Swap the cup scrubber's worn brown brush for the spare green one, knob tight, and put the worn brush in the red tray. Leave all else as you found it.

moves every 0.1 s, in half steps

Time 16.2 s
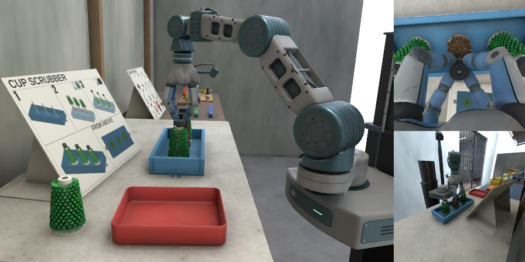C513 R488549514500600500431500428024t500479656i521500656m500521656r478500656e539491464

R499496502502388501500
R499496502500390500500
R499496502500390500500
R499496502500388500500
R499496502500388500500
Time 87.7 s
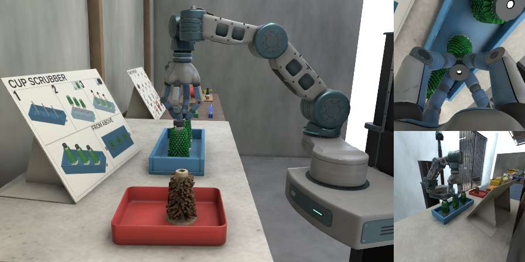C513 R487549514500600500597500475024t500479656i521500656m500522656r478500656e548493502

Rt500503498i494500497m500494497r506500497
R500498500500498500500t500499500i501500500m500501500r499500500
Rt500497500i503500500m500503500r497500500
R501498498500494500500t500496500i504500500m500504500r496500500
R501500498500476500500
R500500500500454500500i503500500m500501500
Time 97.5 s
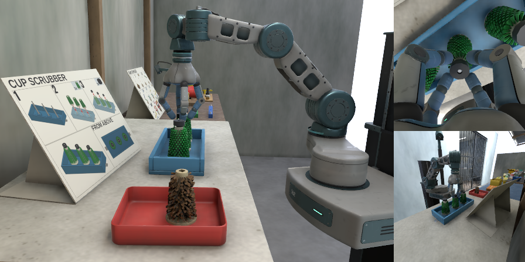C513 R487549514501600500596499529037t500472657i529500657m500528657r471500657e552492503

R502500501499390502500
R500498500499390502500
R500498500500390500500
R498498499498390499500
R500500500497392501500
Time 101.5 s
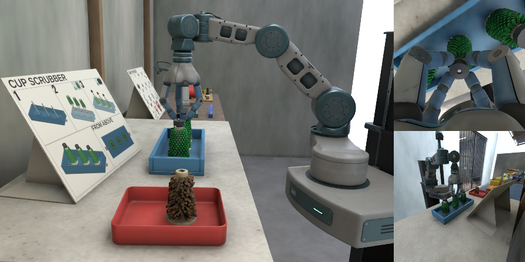C513 R488549514500600500597500523030t500476657i525500657m500525658r475500658e554492515

R500502500500526500500i496500500m500499500r501500500
R502500501500558500500t500509496i487500494m500485493r515500493
R500500500500590500500t500519491i474500485m500472484r528500484
R500500500500604500500t500522488i469500480m500467479r533500479
R500498500500606500500t500519490i472500483m500470481r531500481
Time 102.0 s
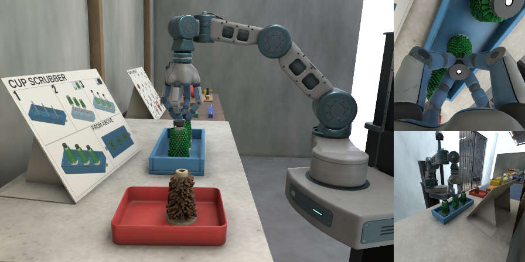C513 R488549514500600500593500463024t500479656i521500656m500521657r478500657e556493514

R500498500500606500500m500471482r530500482
R500498500502606501500
R500498500502606501500
R500498500500606500500
R500498500500606500500
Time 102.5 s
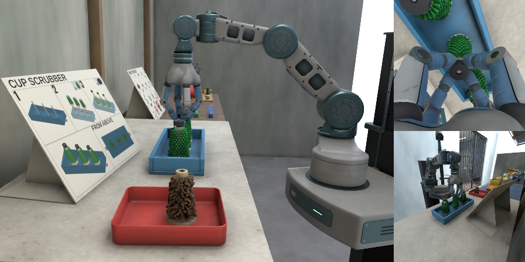C513 R488549514500600500521500402024t500479656i521500656m500521657r478500657e559492511

R499498502500606500500
R500498500500606500500e498506495
R499498502501606498500
R499498502500606500500
R499498502500606500500
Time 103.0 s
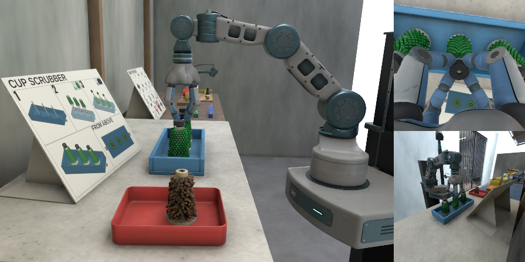C513 R488549514500600500430500429024t500479656i521500656m500521657r478500657e559492508

R499498502500606500500
R500498500500606500500
R500498500500606500500
R500498500500606500500e508458521
R502498501500606500500
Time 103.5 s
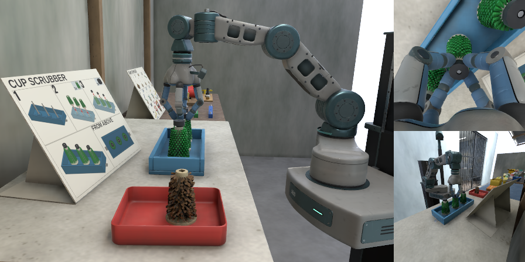C513 R487549514500600501401500516024t500478656i521500656m500521656r479500657e558491507

R502498501499616502500
R502498501500612500500
R502498501500606500500
R502498501500606500500
R502498501500606500500
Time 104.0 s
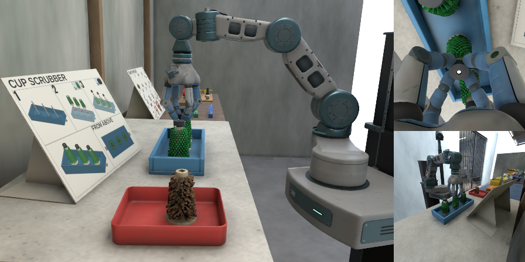C513 R487549514500600500463500593024t500479656i521500656m500521656r479500657e559489508

R502498501500606500500
R502498501499606502500
R500498500499606502500
R500498500500608500500
R500498500500606500500
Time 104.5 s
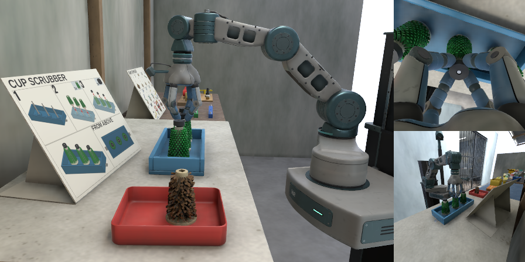C513 R487549514500600499549500587024t500479656i521500656m500521656r478500657e557494505

R500498500502606501500
R500498500502606501500
R500498500501602498500
R500498500501588498500
R500498500503572499500t500516492i476501486m500474485r527501484
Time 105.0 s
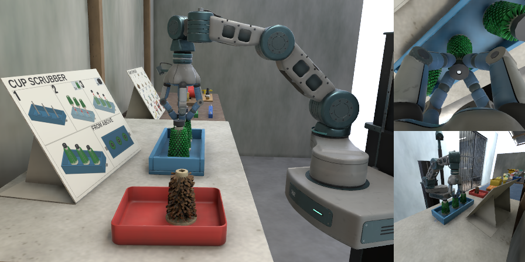C513 R488549514500600499599500510024t500479656i521500656m500521656r478500657e553494503

R500498500502556501500t500517491i475501485m500472484r529501483
R500498500500544500500t500519490i473501483m500471482r530501481
R500498500500528500500r530501481
Rr530501481
hold
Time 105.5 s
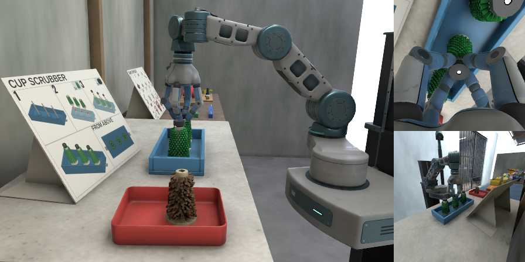C513 R488550514500600500596500471023t500479656i521500656m500521656r479500657e551494502

hold
hold
R500496500t500514493i479501489m500477488r523501487
Rt500505498i493500497m500492497r508500497
R500494500t500499500i501500500m500501500r499500500
R500492500t500497500i503500500m500503500r497500500
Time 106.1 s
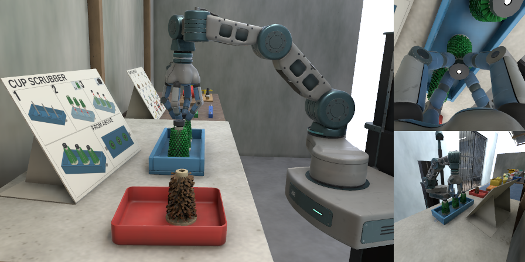C513 R488549514500600500596500471027t500477656i523500657m500523657r477500657e551493502

R500486500t500495499i504500499m500504499r495500499
R500476500t500482500i517500500m500518499r482500499
R501456498t500485501i516500501m500516500r484500500
R503440497
R511442494r496500501
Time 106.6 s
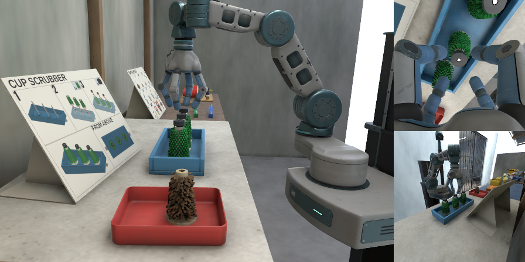C513 R488538514499600500595501470060t500460657i539500657m500540657r460500657e552484503

R520454489501500498500
R525460489
R523466488
R520480489
R515492491e527488484
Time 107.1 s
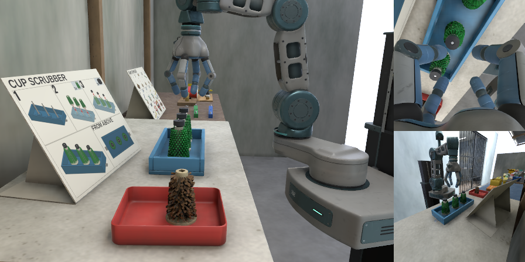C513 R493530511500600500595500470061t500460657i540500657m500540657r459500658e559474500

R513496495e525494483
R511494496e523496480
R511494494e524500476
R513494495e518502466
R511492496e501502445
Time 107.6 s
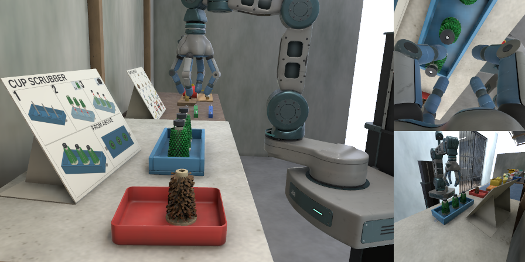C513 R497528510500600500595500470061t500460657i540500657m500540657r459500658e566473494

R509490495e490504425
R516492490e491504419
R523492488e500504438
R519492491e503504464
R510494498
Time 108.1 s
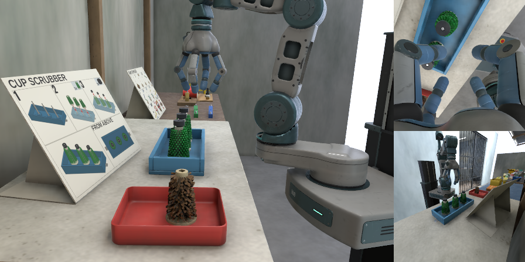C513 R501526508500600500595500470061t500460657i540500657m500540657r459500658e565474477

hold
hold
hold
hold
hold
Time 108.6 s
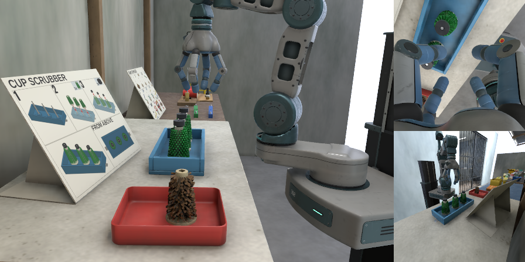C513 R501526508500600500595500470061t500460657i540500657m500540657r459500658e565474477

hold
hold
hold
hold
hold
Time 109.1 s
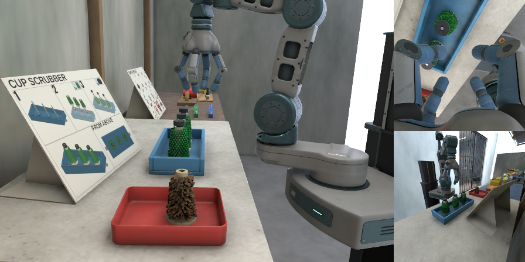C513 R501526508500600500595500470061t500460657i540500657m500540657r459500658e565474477

done
